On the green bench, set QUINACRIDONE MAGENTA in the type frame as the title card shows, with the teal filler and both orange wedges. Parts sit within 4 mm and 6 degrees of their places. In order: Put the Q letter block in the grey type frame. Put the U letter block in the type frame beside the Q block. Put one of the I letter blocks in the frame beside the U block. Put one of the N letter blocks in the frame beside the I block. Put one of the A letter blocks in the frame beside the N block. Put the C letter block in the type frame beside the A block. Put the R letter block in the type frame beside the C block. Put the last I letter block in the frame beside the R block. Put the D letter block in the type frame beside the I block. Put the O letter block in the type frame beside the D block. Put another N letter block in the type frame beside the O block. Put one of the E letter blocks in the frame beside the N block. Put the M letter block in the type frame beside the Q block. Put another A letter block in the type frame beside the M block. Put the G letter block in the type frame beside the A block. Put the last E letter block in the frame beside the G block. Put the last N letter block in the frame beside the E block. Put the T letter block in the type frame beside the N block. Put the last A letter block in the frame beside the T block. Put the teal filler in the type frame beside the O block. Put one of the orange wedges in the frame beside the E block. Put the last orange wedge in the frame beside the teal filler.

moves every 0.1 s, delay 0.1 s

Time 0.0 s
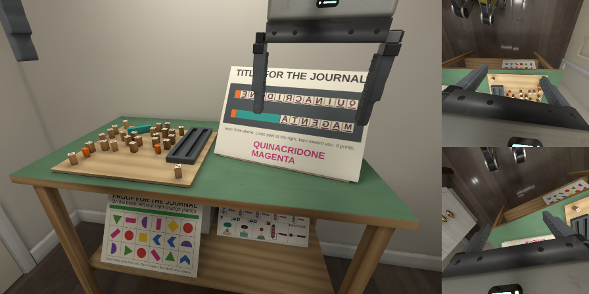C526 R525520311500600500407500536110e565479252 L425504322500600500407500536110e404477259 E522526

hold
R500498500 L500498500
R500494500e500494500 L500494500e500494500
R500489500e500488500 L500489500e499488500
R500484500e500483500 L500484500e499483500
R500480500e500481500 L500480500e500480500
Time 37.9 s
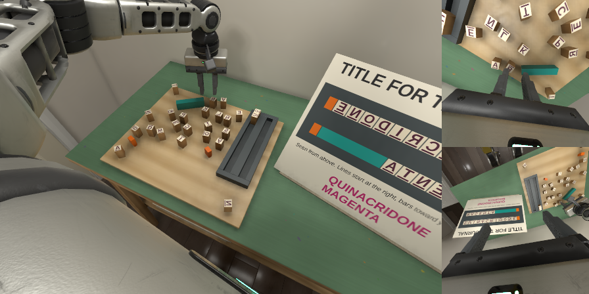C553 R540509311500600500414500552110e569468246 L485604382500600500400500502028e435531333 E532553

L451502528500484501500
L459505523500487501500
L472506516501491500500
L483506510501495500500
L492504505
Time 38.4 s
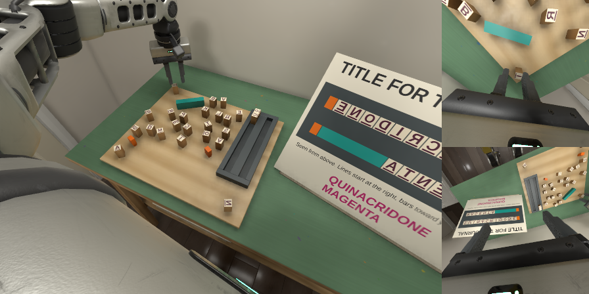C553 R540508311500600500414500552110e568468246 L461605396500600500403500475028e432533332 E532553

L498503502500499501500
hold
hold
L499500500
hold
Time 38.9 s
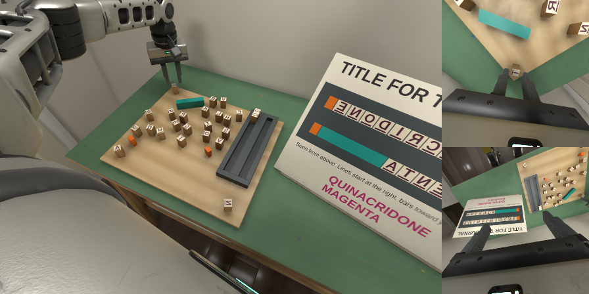C553 R540509311500600500414500552110e568468246 L459607397500600500404500473028e433534332 E532553

hold
hold
L500504500
L500509500
L500512500
L500512500
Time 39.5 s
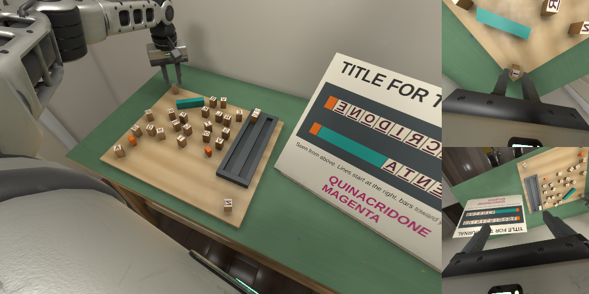C553 R540509311500600500414500552110e568468246 L459609397500600500404500473028e434535332 E532553

L500510500
L501507500
hold
L500501500
L499500500500500500482
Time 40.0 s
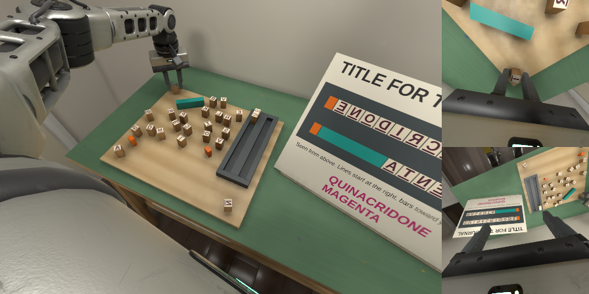C553 R540509311500600500414500552110e568468246 L459613397500600500404500473028e435538332 E532553

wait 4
L500500500500500500493
hold
hold
L500493500
L500485500
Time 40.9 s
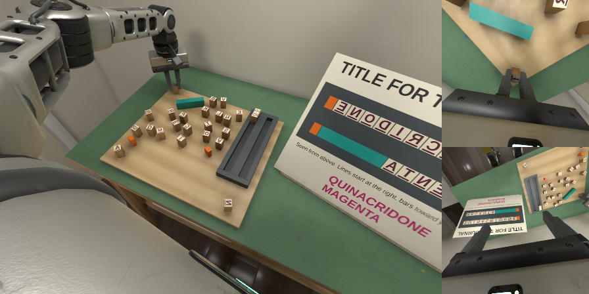C553 R540509311500600500414500552110e568468246 L459613397500600500404500473017e435538332 E532553

L500477500
L502474499e493485500
L508477494500502500500e492484499
L518484488500506500500
L531492479500511500500
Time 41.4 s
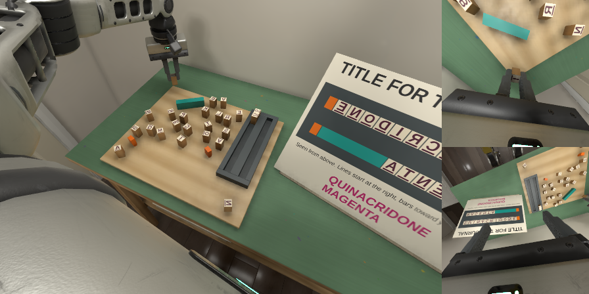C553 R540509311500600500414500552110e569468246 L460602396500600500403500474017e431532332 E532553

L543498471499514500500
L550500466499516500500
L553500464500518500500e510497503
L555500462500519499500e516496505
L555500462499518499500e523498506
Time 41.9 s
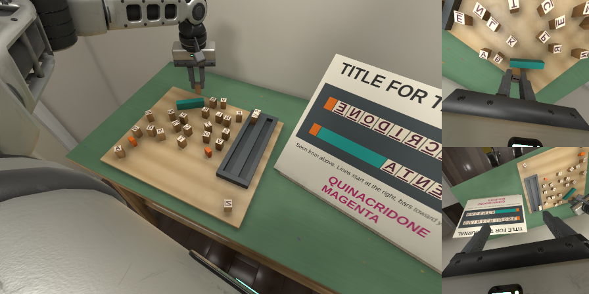C553 R540509311500600500414500552110e569468246 L484600380499600500400499501017e432530332 E532553

L555500462499518500500
L554500463500518500500
L548502467500516500500
L539504473500513500500
L527506482500509499500
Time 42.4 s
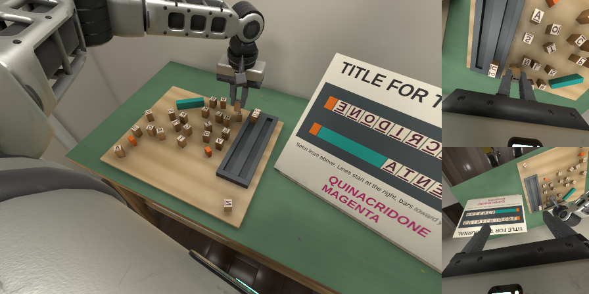C553 R540509311500600500414500552110e568468246 L513600360499600500406499534017e447530335 E532553

L516507489500505499500e512502500
L508512497e510502500
L504516502500501500500
L501513502
L500506502
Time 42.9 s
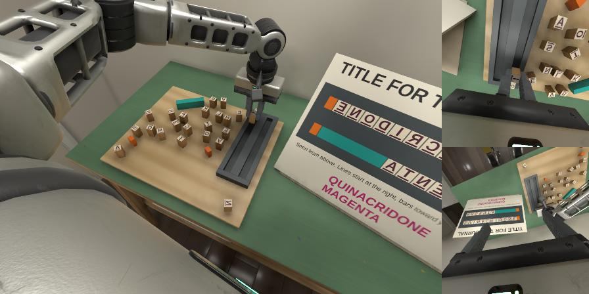C553 R540509311500600500414500552110e568468246 L522606355500600500410500543017e455532335 E532553

L500502501
hold
hold
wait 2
L500501501
L500503501
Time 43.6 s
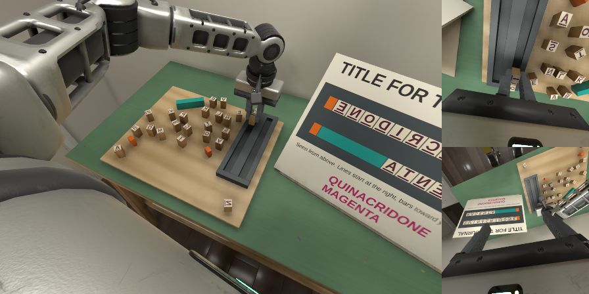C553 R540509311500600500414500552110e568468246 L522608356500600500410500543017e455533335 E532553

L501505501
L501505500
L500505500
L500506500
L500506501
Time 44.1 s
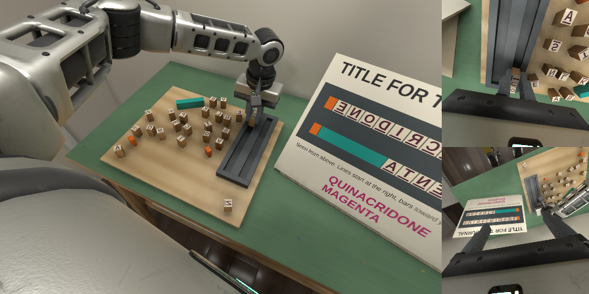C553 R540509311500600500414500552110e568468246 L522610356500600500410500543017e456534335 E532553

L500505501
L500503501
hold
hold
L500500500500500500511
hold
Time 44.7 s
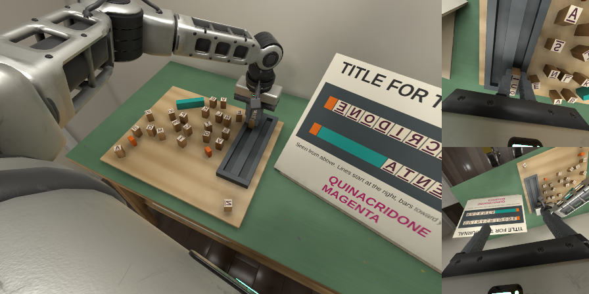C553 R540509311500600500414500552110e568468246 L522612356500600500410500543017e457536334 E532553

hold
hold
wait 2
L500491500
L500482500500499500500
L497480501500492500500
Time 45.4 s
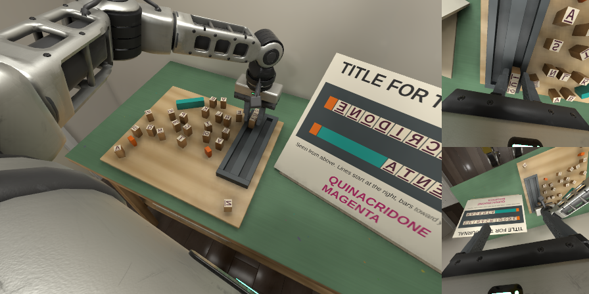C553 R540509311500600500414500552110e568468246 L522609356500600500410500543028e456535334 E532553

L494484501500484500500
L489491502500473500500
L485497502499462500500e485495500
L482500503499455500500
L481500503500451500500
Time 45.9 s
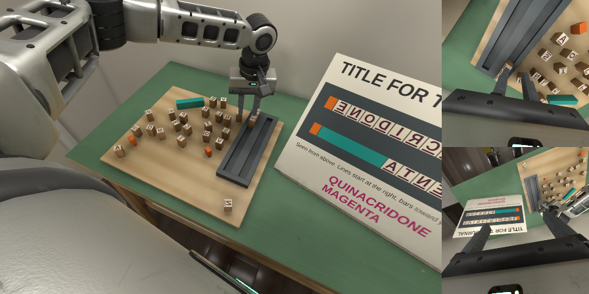C553 R540509311500600500414500552110e568468246 L516603357500600500400500495028e451531335 E532553

L480500503500450500500
L481501503500451500500e482497498
L483503503500456500500
L486504502500463500500
L490505501500474500500
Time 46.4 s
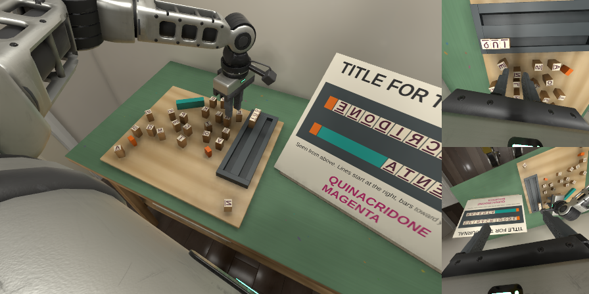C553 R540509311500600500414500552110e568468246 L506604359500600500440500420028e442531334 E532553

L494506501500485500500
L498505501500493500500
L499503501500497500500
hold
hold
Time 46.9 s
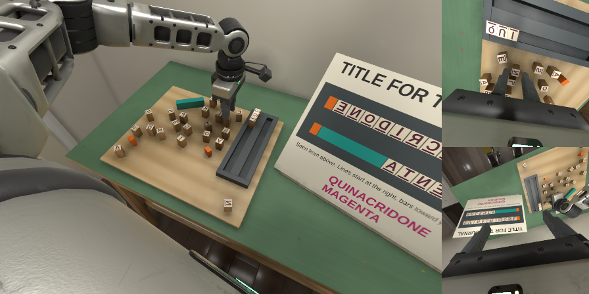C553 R540509311500600500414500552110e568468246 L504607359500600500459500409028e439532334 E532553

hold
L500504500
L500509500
L500512500
L500513499
L500510500
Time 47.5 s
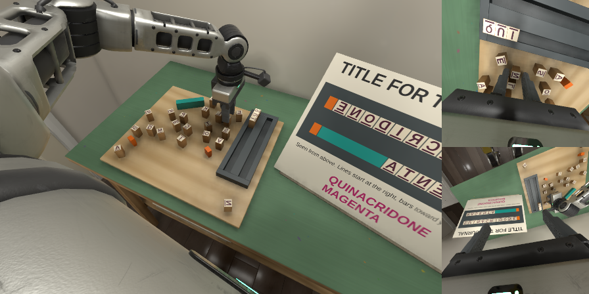C553 R540509311500600500414500552110e568468246 L504611359500600500459500409028e440534334 E532553

L500507500
hold
L500501500
hold
L500500500500500500482
hold
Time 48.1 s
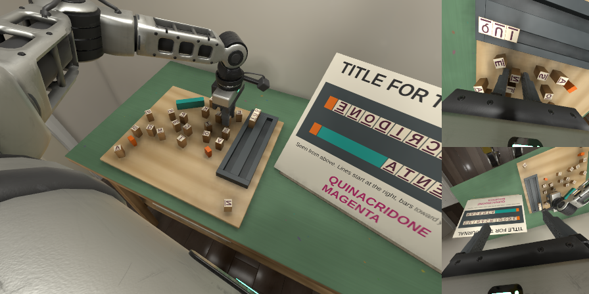C553 R540509311500600500414500552110e568468246 L504613359500600500459500409028e440535333 E532553

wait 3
L500500500500500500493
hold
hold
L500493500
L500485500
L500477501e497486501
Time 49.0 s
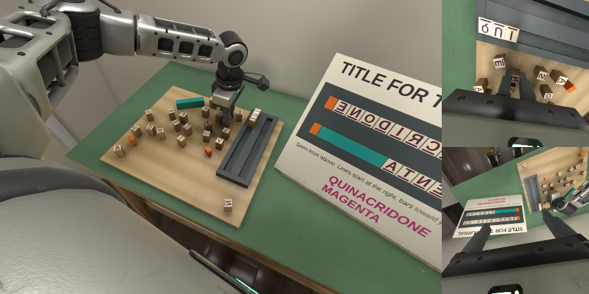C553 R540509311500600500414500552110e568468246 L504612359500600500459500409017e440535333 E532553

L501474500500501500500
L503477498500507500500
L505483497500516501500
L509491495500528501500
L513498492499538500500
